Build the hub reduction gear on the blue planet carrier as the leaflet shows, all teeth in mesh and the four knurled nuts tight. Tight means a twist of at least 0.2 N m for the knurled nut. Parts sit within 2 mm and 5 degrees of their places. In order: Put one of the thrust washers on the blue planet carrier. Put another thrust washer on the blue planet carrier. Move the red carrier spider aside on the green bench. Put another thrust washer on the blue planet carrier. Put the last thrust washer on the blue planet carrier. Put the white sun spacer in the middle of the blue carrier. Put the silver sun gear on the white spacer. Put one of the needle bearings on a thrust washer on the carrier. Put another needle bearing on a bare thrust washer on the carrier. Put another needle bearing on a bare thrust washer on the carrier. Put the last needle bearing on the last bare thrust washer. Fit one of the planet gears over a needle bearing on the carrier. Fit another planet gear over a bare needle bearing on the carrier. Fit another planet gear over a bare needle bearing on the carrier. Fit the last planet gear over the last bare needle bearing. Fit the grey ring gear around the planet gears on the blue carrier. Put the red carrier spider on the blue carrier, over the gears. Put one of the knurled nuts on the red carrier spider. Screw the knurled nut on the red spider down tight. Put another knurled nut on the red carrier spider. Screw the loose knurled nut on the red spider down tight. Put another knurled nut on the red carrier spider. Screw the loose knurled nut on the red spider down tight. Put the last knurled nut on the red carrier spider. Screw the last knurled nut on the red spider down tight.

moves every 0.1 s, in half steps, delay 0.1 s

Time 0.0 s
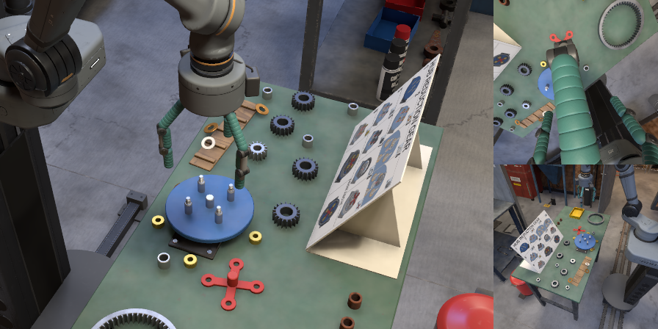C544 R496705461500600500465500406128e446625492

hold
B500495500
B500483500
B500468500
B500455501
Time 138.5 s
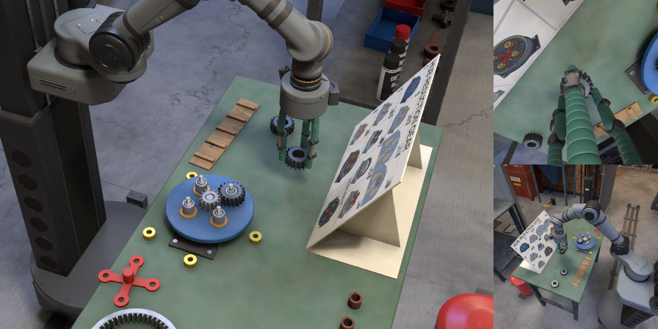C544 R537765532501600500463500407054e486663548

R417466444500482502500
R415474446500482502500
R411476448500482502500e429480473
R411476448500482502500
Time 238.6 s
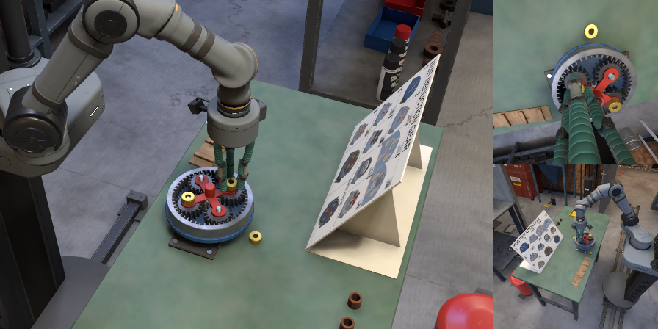C544 R504762506499600500494500400025e454659502

R504500498500618500500
R504500498498618500500e496506498
R504500498498620500500
R502500498500618498500
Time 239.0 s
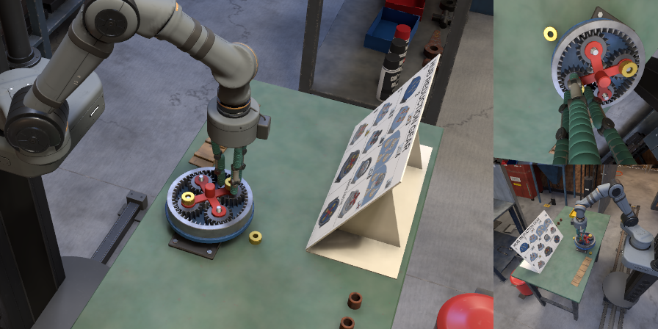C544 R504762506499600500425499434025e454659502

R502500498500620498500
R502500498500618500500
R504500498498620500500
R504500498498618500500
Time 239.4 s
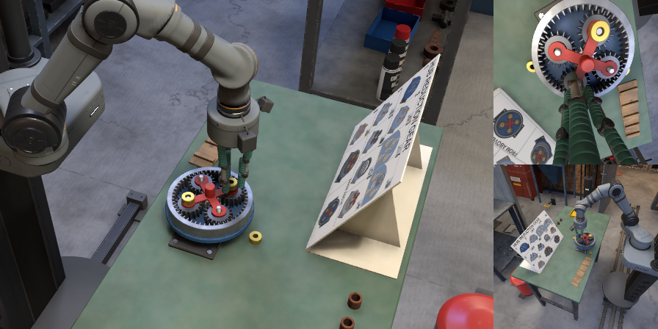C544 R504762506499600501401499517025e454659502

R504500498498618500500
R504500498498618500500
R504498500498618500500
R504498500498610500500
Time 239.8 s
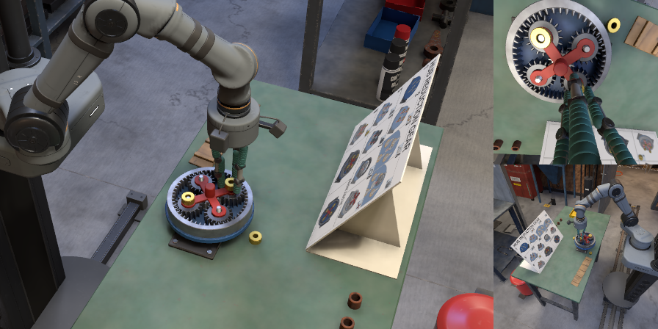C544 R504762506499600501451499587025e454659502

R504498500500570498500
hold
R504498500500504500500
hold
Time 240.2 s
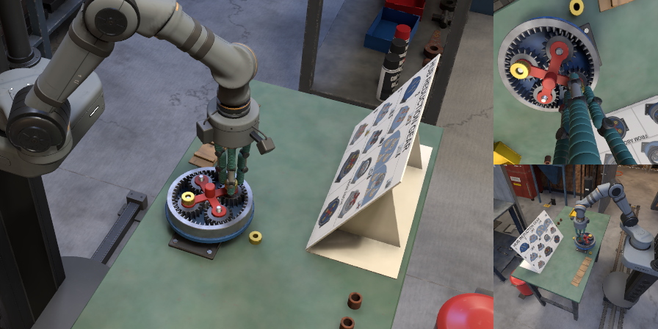C544 R504762506500600500502500600025e454658502

hold
R500500500500500500500
hold
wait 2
R502500500500448498515
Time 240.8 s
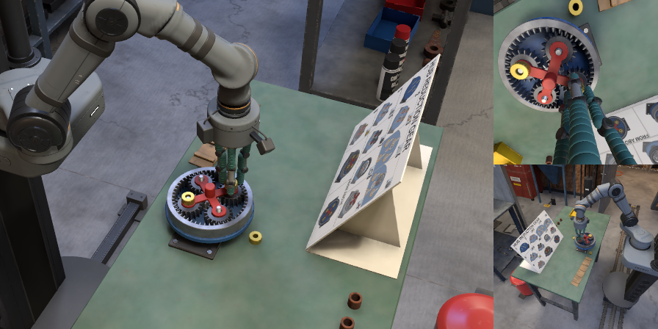C544 R504762506499600500503500600025e454658502

R504498498500398498508
R504498498500380500500
R502500500500380500500
R500502502500380500500
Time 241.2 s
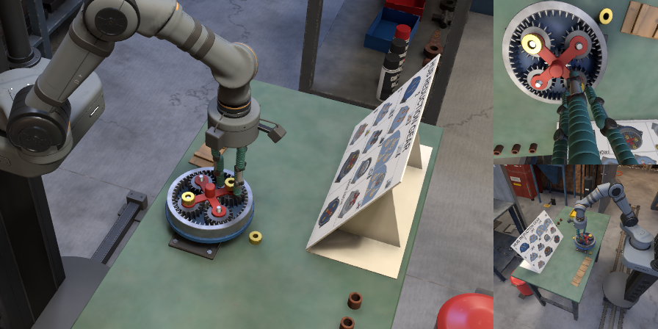C544 R505762506500600500447500585034e454658502

R498500500500380500500
R500500500500380500500
R500500500500380500500
R500500500500380500500
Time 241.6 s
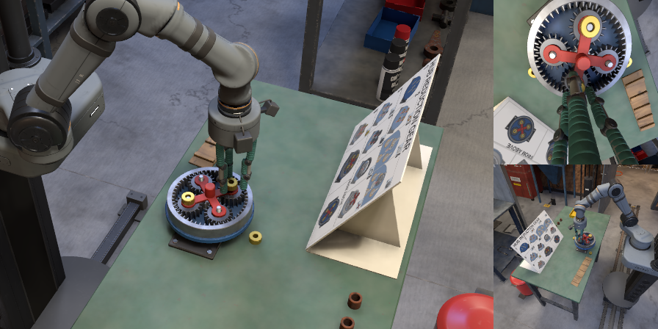C544 R505762506500600500401500511034e454658503

R500500500500382500500
R500500500500382500500
R498500500502380500500
R498500500502380500500e494506494
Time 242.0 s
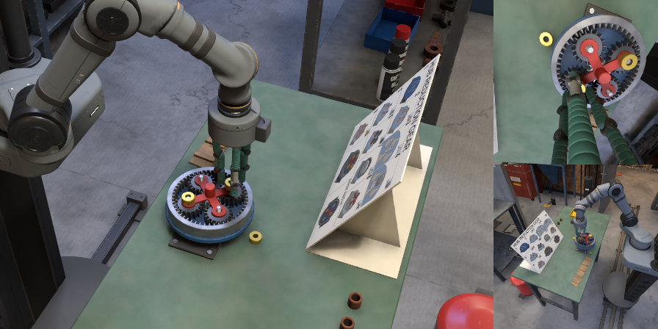C544 R505762506500600500438500421034e454658503

R500500498500382500500
R500500500500380500500
R502500502500380500500
R502500500500380500500
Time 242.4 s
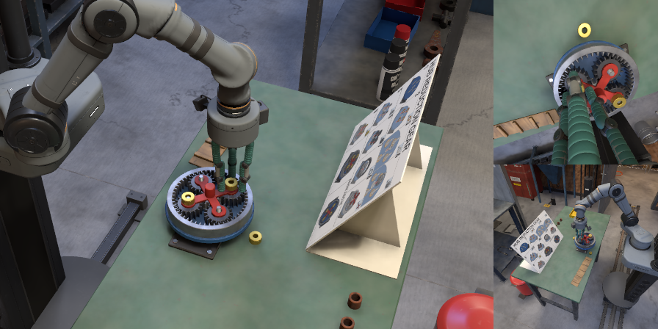C544 R505762506500600500512500401034e454659502

R500500500500380500500
R498500500500382500500
R500500500500382500500
R500500500500380500500
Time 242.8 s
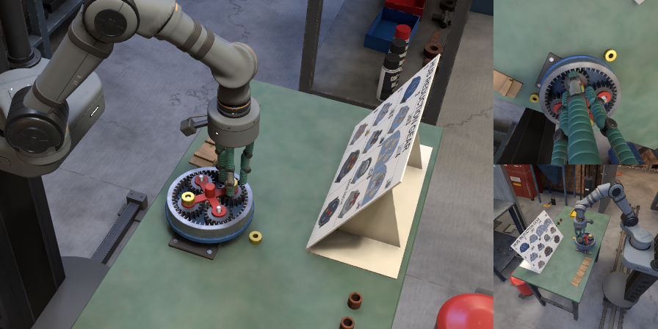C544 R505762506500600500585500447034e453659502

R500500500500380500500
R500500500498380500500
R500500500498396500487
R500500500500480500500
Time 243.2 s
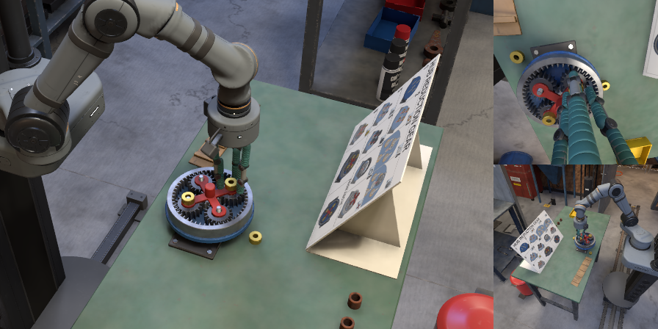C544 R505762506500600500590500543034e454659503

R500500500500570500500e496508496
R500500500500612500500
R498500500500620500500
R500500500500618500500
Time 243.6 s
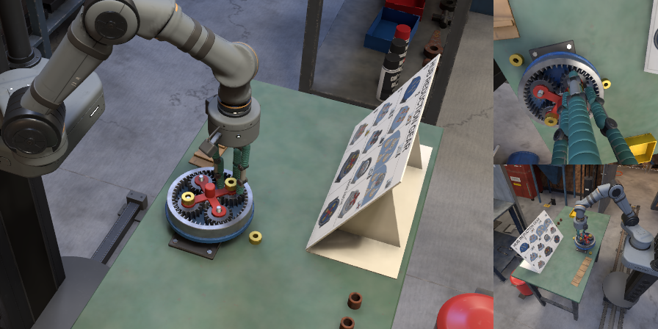C544 R505762506500600500600500507033e453660502

R502500500500618500500
R502500498500620498500
R502500498500618498500
R502500498500618500500
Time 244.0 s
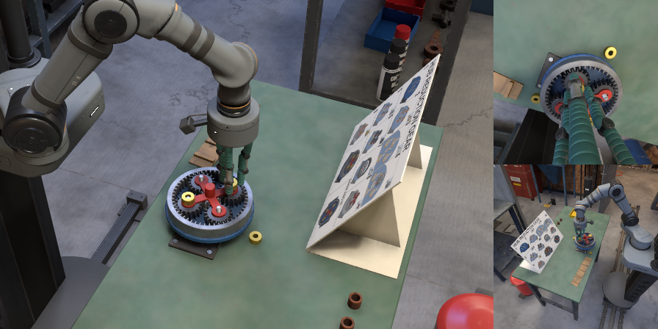C544 R504762506500600500568500427026e453659502

R502500500500618500500
R502500500500620500500
R504500500500620500500
R504500500500620500500
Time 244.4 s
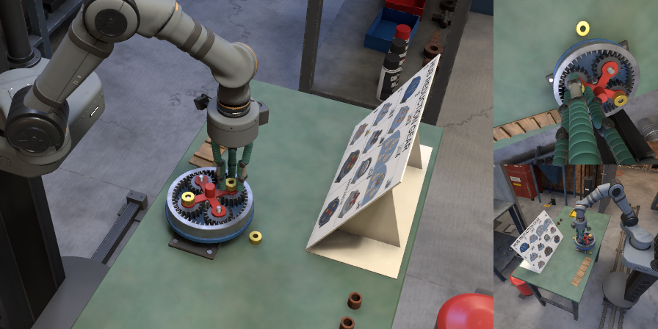C544 R504762506500600500486500401025e454659502

R504500500500620500500
R504500500500618498500e496502498
R504500500498618500500
R502500500498618500500
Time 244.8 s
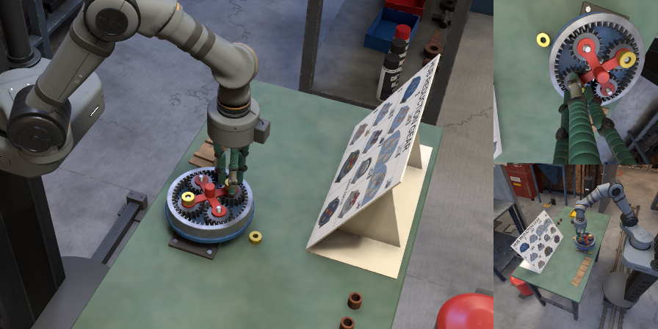C544 R504762506500600500414500450025e454659502

R502500500500618498500
R502500500500618498500
R502500500500618500500
R502500500500620500500
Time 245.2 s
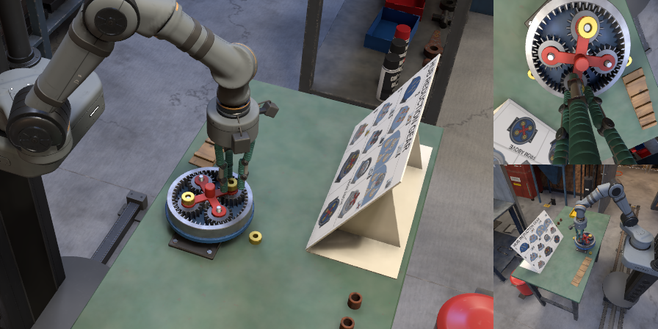C544 R504762506500600500406500535025e454658503

R502500500500618500500e498504498
R502500500500620500500
R502498500500610500500
R504498500500570500500
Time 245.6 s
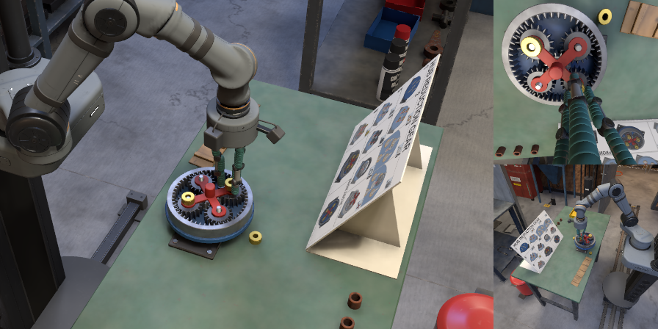C544 R504763506500600500480500598025e454658503

R504498500500524500500
R504498500500504500500
hold
R500500500
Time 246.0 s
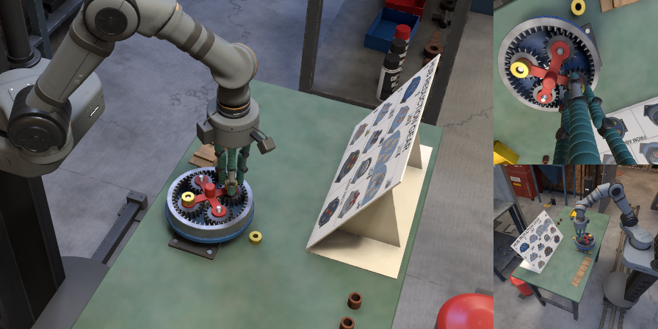C544 R504763506500600500500500600025e454658503

hold
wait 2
R502500500500450500514
R502500500500400500508
R502500500500382500500
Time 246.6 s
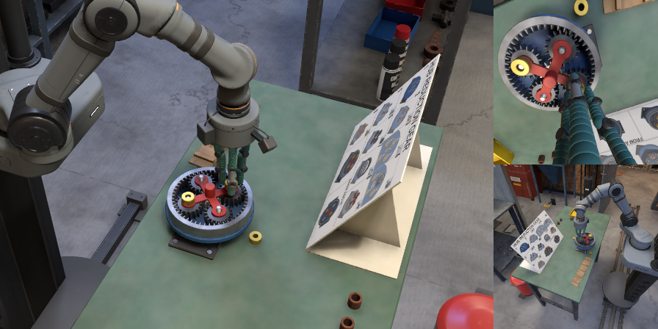C544 R504762506500600500486500599028e454658503

R500500500500380500500
R500500500500380500500
R498500500500380500500
R500500500500380500500
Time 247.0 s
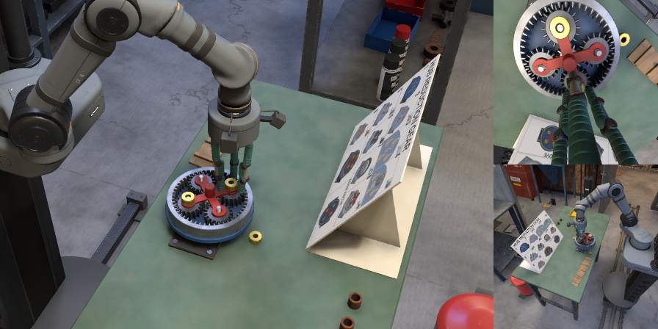C544 R505762506500600500414500551034e454658503

R500500500500380500500
R500500500502380500500
R500500500502382500500
R500500498500380500500
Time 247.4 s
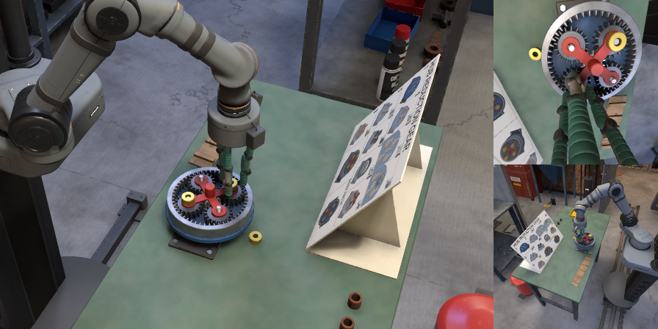C544 R504762506500600500407500464034e454658503

R500500498500380500500
R500500500500382500500e496506496
R500500500500382500500
R500500500500380500500
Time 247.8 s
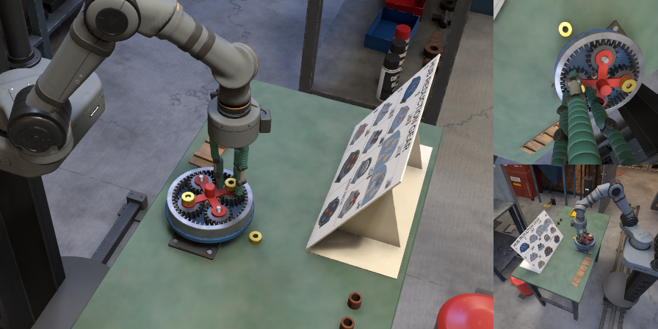C544 R505763506500600500470500405034e454659502

R500500502500380500500
R502500502500380500500
R500500500500382500500
R500500498500382500500
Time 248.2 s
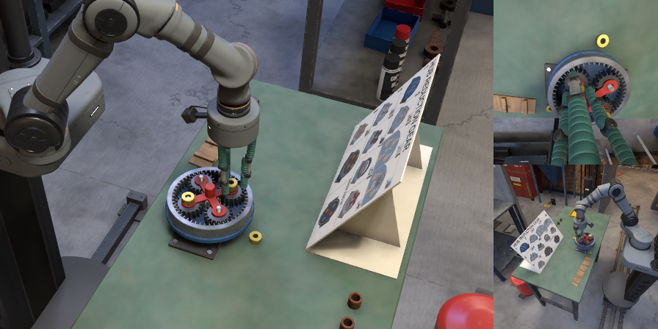C544 R505762506500600500565500424034e454659502

R500500500500380500500
R500500500500380500500
R498500500500380500500
R500498500498380500500
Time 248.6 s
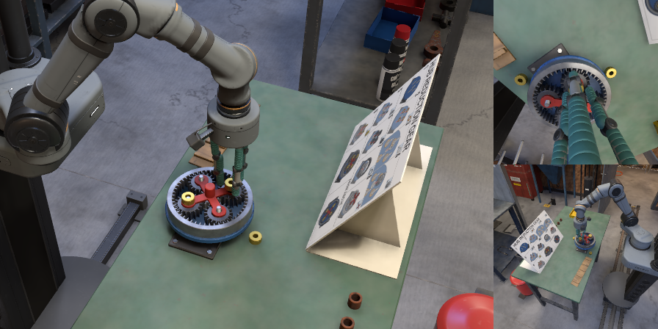C544 R505762506500600501600500503034e454659502

R500498500498396500487
R500500500500480500500e498506498
R500500500500570500500
R500500500500614500500
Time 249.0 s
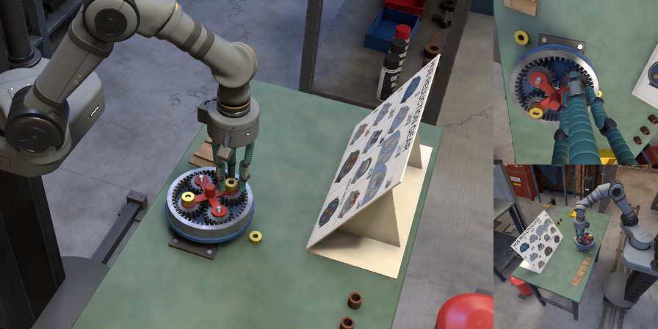C544 R505762506500600500587500549029e453659502

R502500500500620500500
R502500500500622500500
R502500498500620500500
R502500498500620500500
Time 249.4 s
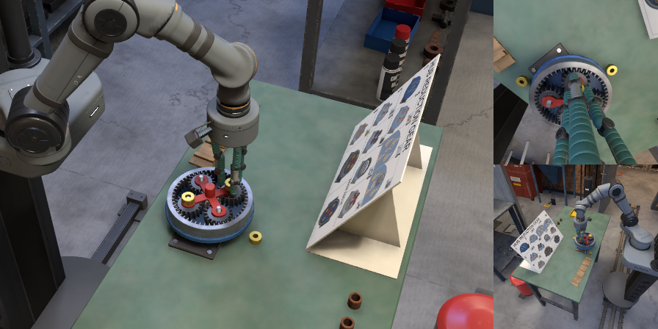C544 R504762506500600500589500455025e454659503

R502500498500620500500
R502500498500620500500e498504496
R502500498500618500500
R502500498500620498500
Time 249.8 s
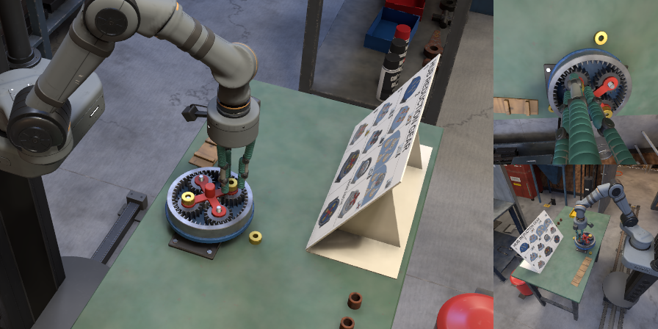C544 R504762506499600500520500402025e454659502

R502500498500620500500
R502500498500620500500
R502500500498620500500
R502500498498620500500
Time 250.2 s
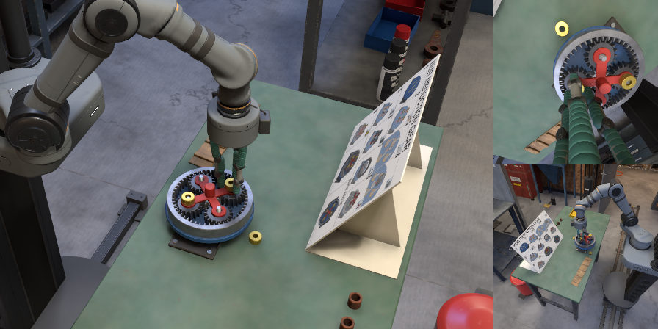C544 R504762506500600500436500423025e454659503

R502500498500618500500
R502498498500618498500
R502498498498620498500e496502500
R502500498498620500500
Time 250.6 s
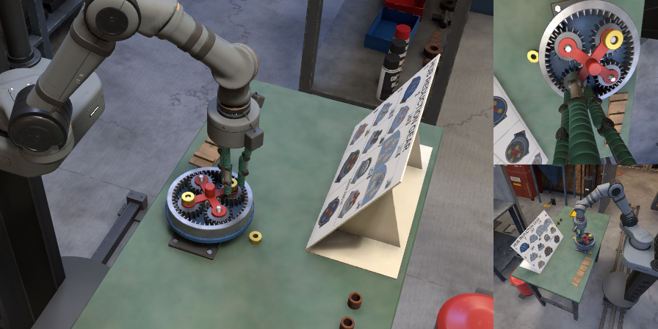C544 R504763506500600501400500491025e454658503

R502500498500620500500
R502500500500620500500
R502500500498618500500
R502500500498620500500
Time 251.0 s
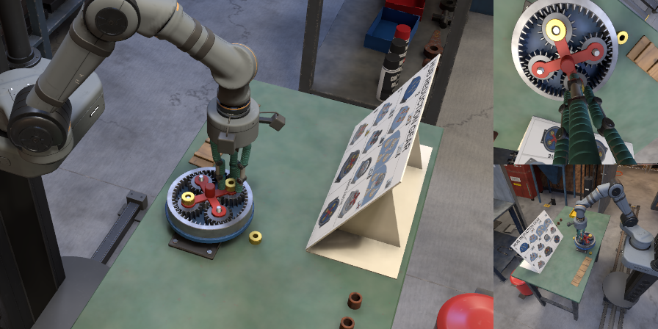C544 R504763506500600501440499580025e454658503

R502500500500612500500
R502500498500570500500
hold
hold
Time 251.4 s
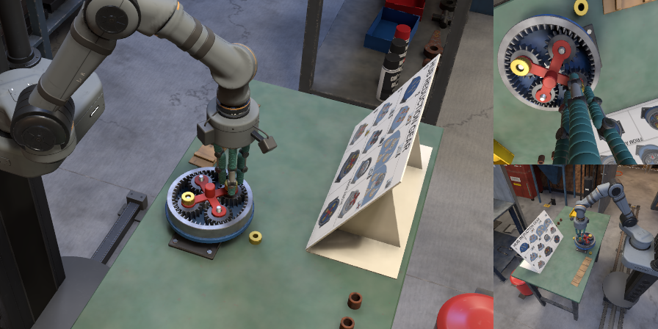C544 R504763506500600500500500600025e454658503

R502500500500500500500
hold
hold
R502500498500448500515
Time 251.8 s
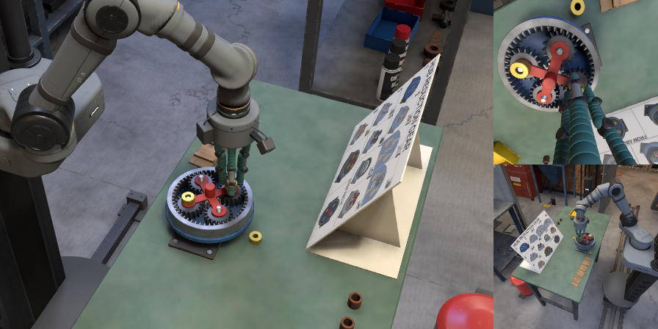C544 R504763506500600500501500600025e454658503

R502500498500398500508e496506496
R500500498500380500500
R498500498500378500500
R498500500500380500500
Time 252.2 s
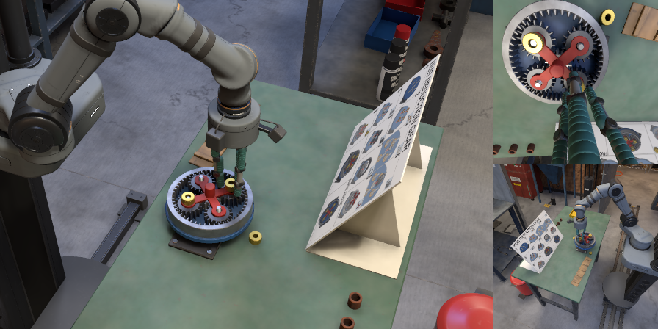C544 R505763506500600500435500576034e454658503

R498500502500382500500
R500500502500382500500
R500500500500380500500
R500502500500380500500
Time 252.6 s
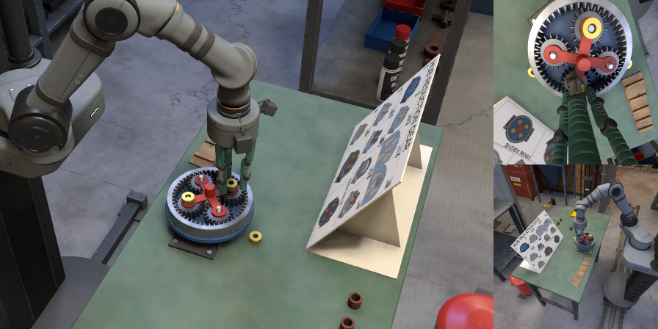C544 R504763506500600500400500509034e454658503

R500502500500380500500
R500500500500380500500
R500498500500382500500
R500498500500380500500
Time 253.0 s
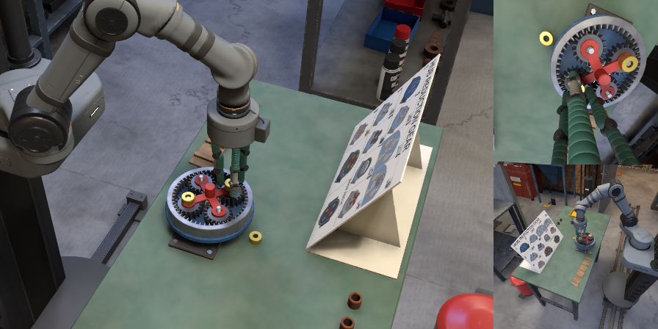C544 R504763506500600500432500427034e454658503

R500500500500380500500
R500500500500382502500e498506496
R500500500500380502500
R500500500500380500500
